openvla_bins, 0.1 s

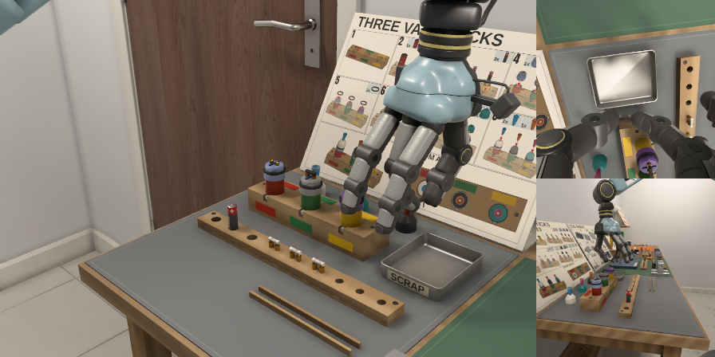R 197 18 771, -4 92 38, -82 19 -54, 13, tips 0 -20 176, 30 94 176, 0 17 178, -30 95 176. Camera 448, -3 -91 -42

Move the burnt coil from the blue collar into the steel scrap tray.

129 137 131 128 127 127 1 128 128 128 128 128 128 128 128 128 128 128 128
